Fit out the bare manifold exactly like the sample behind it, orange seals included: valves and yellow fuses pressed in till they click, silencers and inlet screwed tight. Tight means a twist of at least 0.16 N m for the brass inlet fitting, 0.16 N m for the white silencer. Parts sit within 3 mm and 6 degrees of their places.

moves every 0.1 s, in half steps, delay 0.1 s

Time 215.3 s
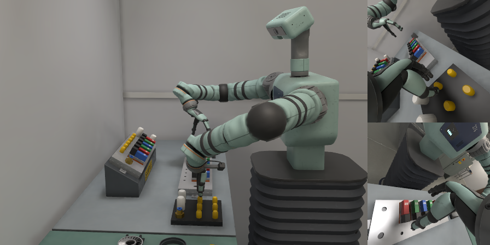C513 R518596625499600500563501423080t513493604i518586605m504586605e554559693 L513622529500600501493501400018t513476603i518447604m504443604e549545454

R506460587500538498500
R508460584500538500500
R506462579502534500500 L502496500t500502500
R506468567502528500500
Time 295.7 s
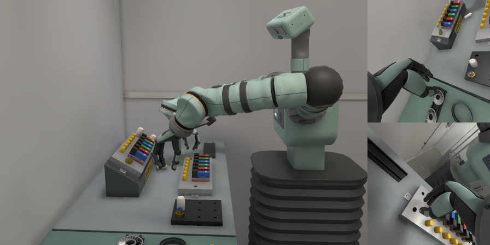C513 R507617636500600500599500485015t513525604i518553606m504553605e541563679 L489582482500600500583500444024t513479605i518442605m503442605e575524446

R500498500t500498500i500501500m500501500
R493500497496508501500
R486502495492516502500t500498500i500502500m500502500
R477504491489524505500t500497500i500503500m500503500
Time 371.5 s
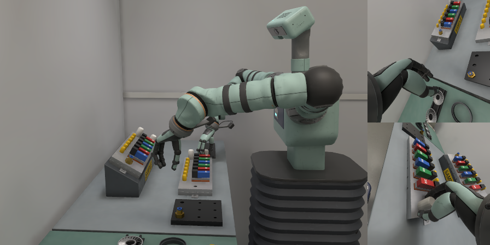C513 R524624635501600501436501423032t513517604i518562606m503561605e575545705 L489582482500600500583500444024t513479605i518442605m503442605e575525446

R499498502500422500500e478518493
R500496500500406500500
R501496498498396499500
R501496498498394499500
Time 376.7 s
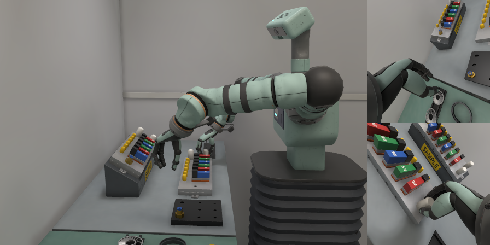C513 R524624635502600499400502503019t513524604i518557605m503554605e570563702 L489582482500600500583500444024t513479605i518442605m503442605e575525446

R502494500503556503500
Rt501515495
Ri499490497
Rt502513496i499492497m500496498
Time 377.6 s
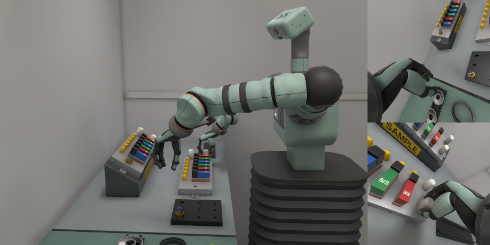C513 R524624635500600500407500536023t512522604i519558605m503555605e565569698 L489582482500600500583500444024t513479605i518442605m503442605e575525446

R502500501500452498500t500498500i500502500m500503500
R502498501500414500500t500495500i500505500m500506500
R502496501500396500500t500496500i500503500
R503498503500392500500
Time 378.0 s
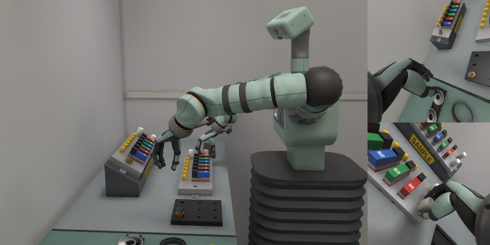C513 R524624635501600501400501493029t512519604i519561605m503560606e572563703 L489582482500600500583500444024t513479605i518442605m503442605e575525446

R503498503498400500500i499500500
R502496501496408499500e496434499
R498496500496416499500
R497494503498424500500
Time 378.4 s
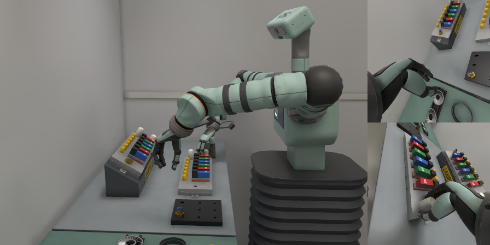C513 R524624635501600501431502428032t512517604i518562605m503562606e576548706 L489582482500600500583500444024t513479605i518442605m503442605e575524446

R499496502498426500500e475488491
R499498502500416500500e475526491
R502496500498402499500
R503494497498396499500
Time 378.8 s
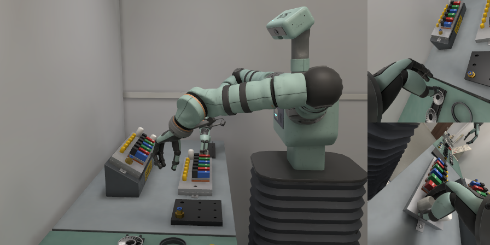C513 R523624636500600502486502401032t512517604i518562605m503562606e571545704 L489582482500600500583500444024t513479605i518442605m503442605e575525446

R501496498498394499500
R500498498500392498500
R501498498500392498500e424516448
R501496498502394500500
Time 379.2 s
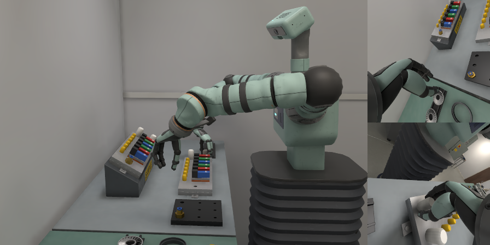C513 R523624635500600499569499427032t512517604i518562605m503562606e555553695 L489582482500600500583500444024t513479605i518442605m503442605e575524446

R501496498502394500500
R502498500502394500500
R502498500502392500500
R502498500502392500500e453488448
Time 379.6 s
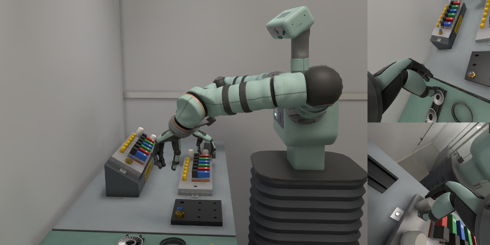C513 R523624635500600499600500499032t512517604i518562605m503562606e543554684 L489582482500600500583500444024t513479605i518442605m503442605e575524446

R502498500502392501500
R502496501502392501500
R502496501500394500500
R504498501500394500500
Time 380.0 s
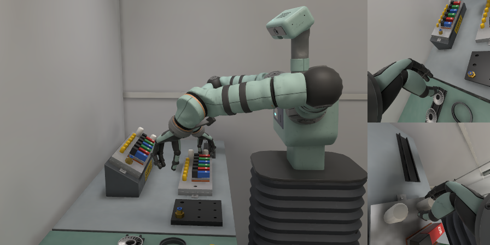C513 R523624635500600499576500565032t512517604i518562605m503562606e538553677 L489582482500600500583500444024t513479605i518442605m503442605e575524446

R504498501502394501500
R502498501502394501500
R502498501500398500500t500502500i500499500m501498500e517522519
R502498501500432500500t500505500i500495500m501494500
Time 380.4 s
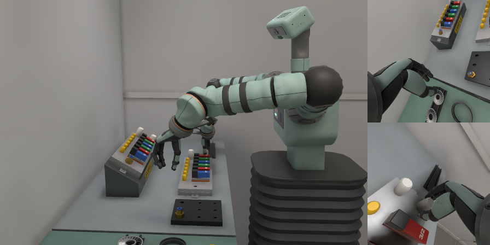C513 R523624635500600500505500600032t512517604i518562605m503562606e538555677 L489582482500600500583500444024t513479605i518442605m503442605e575524446

R502498501
Rt500505500i500495500m500494500
R502498500500500500500t500504500i500495500
Rt501511497i500493498m500496498
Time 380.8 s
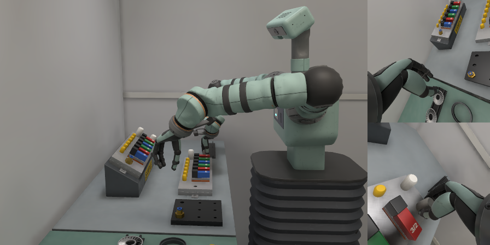C513 R523624634500600500485500599022t512522605i518557606m504555606e540557679 L489582482500600500583500444024t513479605i518442605m503442605e575524446

R502498501500504500500t503525491i499484494m500492496
R502498501500534500500t504531486i499479491m500489495
R500498502498574500500t504527488i499482493m500491496
R500498502500594500500t503527489i500481493
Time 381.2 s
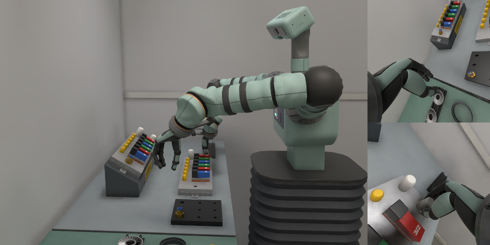C513 R523624634500600500503500600018t512524604i517556605m503554605e538556677 L489582482500600500583500444024t513479605i518442605m503442605e575524446

R502496501500598500500t503525490i500483494m501492497
R503496503500598500500t503523492i499484495
R501496504500598500500t503520493i498486496m501493498
R501496504500598500500t503518494i499488496m500494498
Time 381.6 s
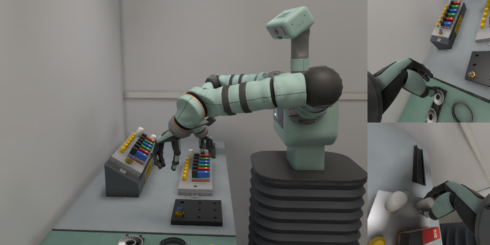C513 R523624634500600500577500564019t512524604i518556605m504554605e536550675 L489582482500600500583500444024t513479605i518442605m503442605e575524446

R503498503500598500500t503515495i500489497m500494498
R503498503500598500500t503513496i499491497m500495498
R501496504500598500500t502513497
R503496503499598502500t502514496
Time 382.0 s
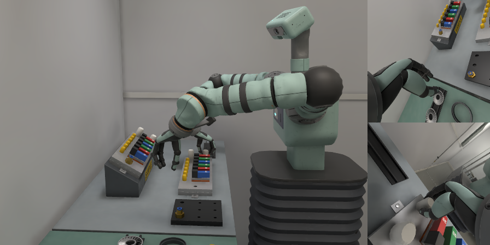C513 R523624635501600501600499504019t512523604i518556605m503554605e540550680 L489582482500600500583500444024t513479605i518442605m503442605e575524446

R503498503499598502500t502516495i500489497
R503498503498598500500t503517495m500495498
R503496503500598500500t503518494i500488496m500494498
R503496503500598500500i499487496
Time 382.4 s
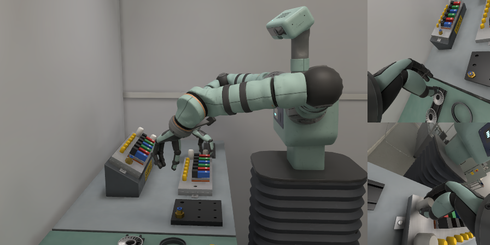C513 R523624635500600501570500428019t512524604i519556605m503554605e553550693 L489582482500600500583500444024t513479605i518442605m503442605e575524446

R503498503498598500500t503520493e564480544
R503496503499594502500t505529487i498480492m501490496
R503496503500590502500t505531486i498478491m501489495
R503498503500588500500t505531486m501488495
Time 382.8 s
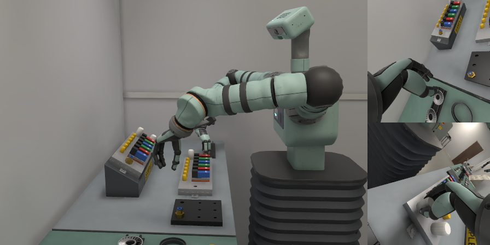C513 R523624635500600501514501401018t512525604i517556605m503554605e563547700 L489582482500600500583500444024t513479605i518442605m503442605e575525446

R503498503500588502500
R503498503500582502500t503530487m501489496
R505496503498572500500t503528488i503479492m501490496
R504498501498570500500t504527489i503480493e537532516 Le496500501
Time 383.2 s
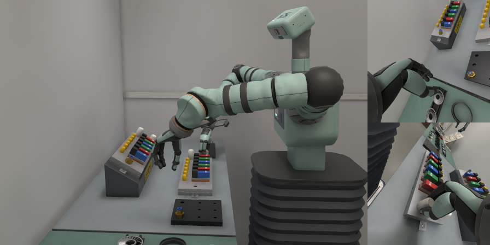C513 R524624635501600501452501412018t510524604i514556605m503554605e570541703 L489582482500600500583500444024t513479605i518442605m503442605e575525446

R503498503500578500500t507525490i501482494
R503498503500586502500t509524491i499485494m500490496
R503496503501590504500t511521493i498486495
R501496504501580504500t513520494i498487496m500490497
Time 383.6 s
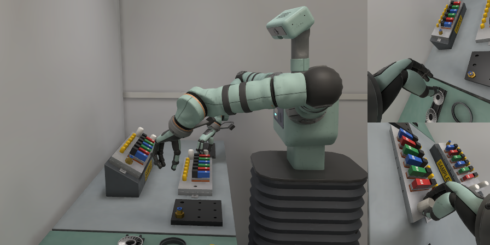C513 R524624634502600500408501461017t504526603i520554605m504556606e576552706 L489582482500600500583500444024t513479605i518442605m503442605e575524446

R499494506501546504500t515519494m500489496
R501494506t517518494i497489496m500490496
R505496503500504502500t517517495m500493497
R504496501t516515496i498489497m500495498
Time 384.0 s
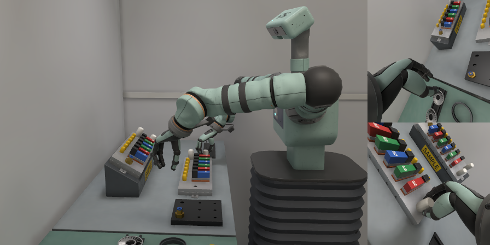C513 R523624635500600499402500481015t507526603i518555605m503552604e575556705 L488582482500600500583500444024t513479605i518442605m503442605e575524446

Ri499488496m500497499
Rt509510498i499492498m500498500 L504500501t500501500i500499500m500499500
R505496497502500500500t502502500i499498500m500499500 L506512507
Rt500499500i499500500m500501500 L508528517t500502500i500498500m500498500
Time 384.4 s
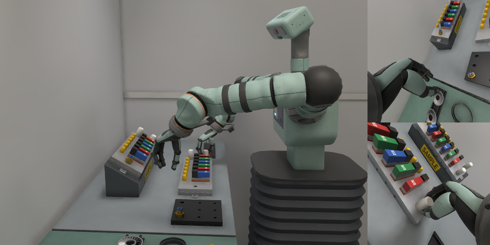C513 R523624635500600500402500481017t507525604i518556606m503552605e575556705 L489584483500600500583500444026t513480605i518442605m503442605e575525446

R503496497t500498500i500501500 L513548530
Ri500501499m500502499 L516564541t500503500i500497500m500497500
Rt501498499i500502499m500502499 L518578549t500502500
R502496500500498500500t502493500i500506500m500507500 L521586553t500503500i500497500m500497500
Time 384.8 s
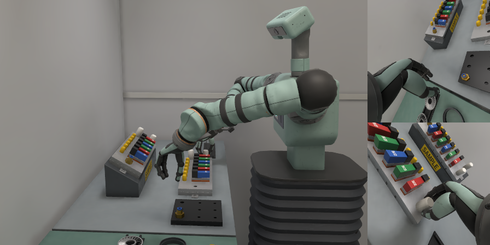C513 R524624635500600500402500481021t506523604i518559605m503555604e574556705 L492598491500600500583500444031t513482605i518439605m503439605e570527446

R502496500t504494500i500506500m501508500 L521584553
R502494500t505495501i500503500 L518578549t500502500i500498500m500498500
R502484500t504498501i500499500m500502501 L516564541
R502474500t503497501i500501500m500503501 L514546532t500501500
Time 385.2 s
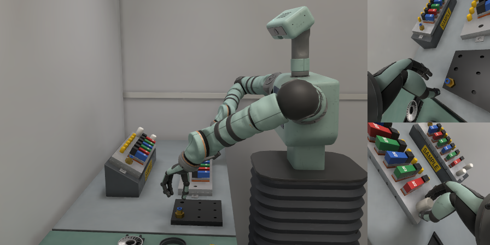C513 R524622635500600500402500480033t511517604i518563605m504562605e574555705 L495615502500600500583500444035t513484605i518437605m503436605e562534448

R500466498 L509530520t500501500
R495456495t501497500i500503500m500503500 L505516513
R485444489t500492500i500508500m500508500 L503506505
R478438485t500497500i500502500m500503500
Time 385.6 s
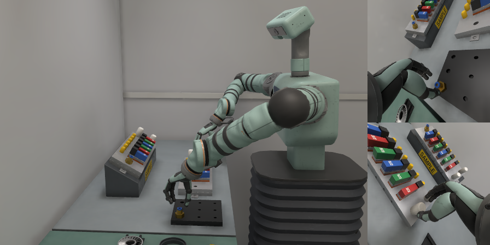C513 R522613634500600500402500480041t513513605i518566605m503566606e573550705 L496620505500600500583500444036t512485605i518436605m503436605e559537448

R480442484t500493500i500506500m500506500
R483452488t500498500i500502500m500502500 L502496500
R487466491t500492500i500507500m500507500
R495478495t500489500i500511500m500511500
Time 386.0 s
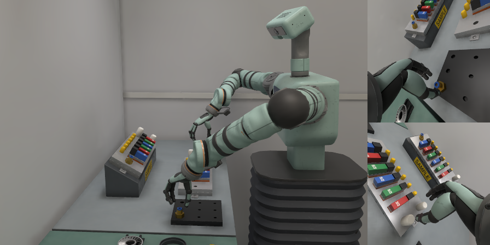C513 R518604631500600500402500480050t512508605i518571605m503571606e570546703 L496620505500600500583500444036t512485605i518436605m503436605e559537448

R500488498t500486500i499512501m500514500
Ri499510500
hold
hold
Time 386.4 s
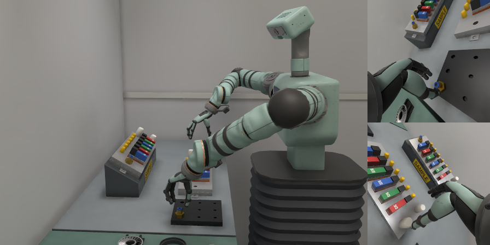C513 R517602630500600500402500480079t512494604i517586605m503585606e569545703 L496620505500600500583500444036t512485605i518436605m503436605e559537448

hold
hold
L502498500
R502498500 L501498498
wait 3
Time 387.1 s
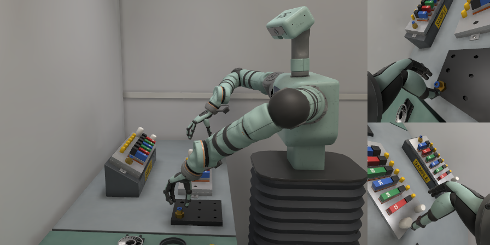C513 R517602630500600500402500480079t512494604i517585605m503585606e569545703 L496620505500600500583500444036t512485605i518436605m503436605e559537448

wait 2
L504508501
L504520501500502500500
L504528501
L502530500t500497500i500502500m501503500
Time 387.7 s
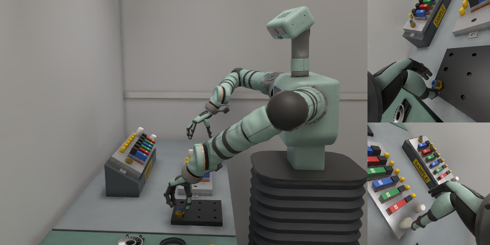C513 R517602630500600500402500480079t512494604i517585605m503585606e569545703 L496625505500600500582500443036t512485605i518436605m503436605e558539449

L502526500t500494500i500508500m501505500
L502518500i500509500m500505500
R502498501 L502508501t500495500i500504500m500505500
Lt500495500i500499500m500505500
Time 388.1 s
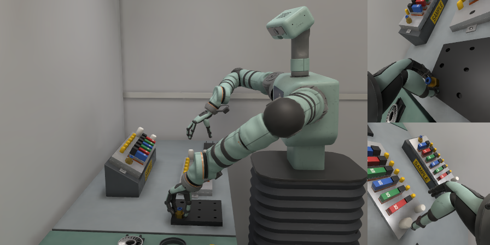C513 R517602630500600500402500480079t512494604i517585605m503585606e569545703 L496629505500600500582500443025t513480605i518443605m504441605e557542449

Lt501493498i500504499m500502499
Lt502478492i499515495m500506497
Lt504467484i499523491m500511495
hold
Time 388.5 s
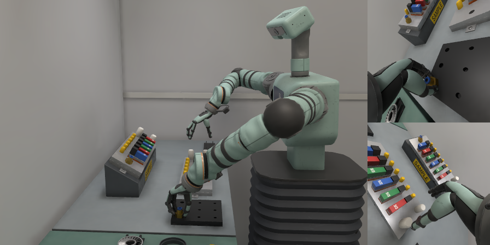C513 R517602630500600500402500480079t512494604i517585605m503585606e569545703 L496630505500600500582500443019t513475604i517444605m503443605e557543449

Lt504470486i499523491m501512495
Lt503472487
Lt503475489i502521493m501510496
L502488500t501476490i505519494m501508497
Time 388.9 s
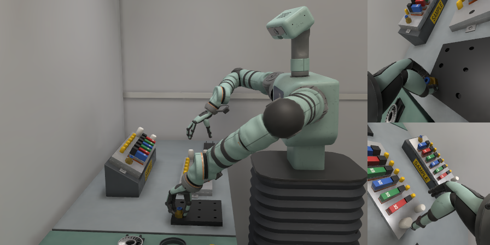C513 R517602630500600500402500480079t512494604i517585605m503585606e569545703 L496630505500600500582500443018t514476604i513444605m503445604e557543449

L503478505t500478492i504517495m501507498
L508480527500502500500t499480493i499514495m500506498
L516484550500504500500t501483494i498513496m500505498e485506508
L521484571500506500500t502485496i498511497m500505499e476510512
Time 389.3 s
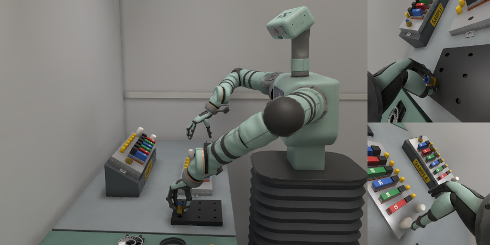C513 R517602630500600500402500480079t512494604i517585605m503585606e569545703 L498626511500600500581500442019t511476604i518445605m503444605e556542450

L525484587500506500500t503486496i499510497e464516521
L527484594500506500500m500505499
L527482594500506502500m500504498
L527482594500508502500t503486496
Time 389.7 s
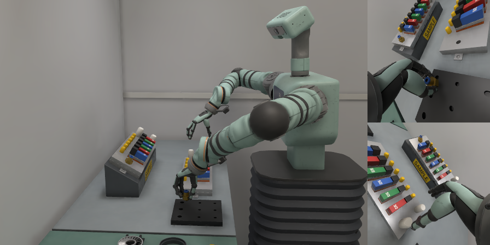C513 R517602630500600500402500480079t512494604i517585605m503585606e569545703 L503623530500600500579500438019t511477604i518445605m503444605e548546455

L528482592500508500500t503485496
L527484586502506500500t503484495i499511496m501505498
L522486577502506500500t503482494i499512496
L519486563i499513496e459508545
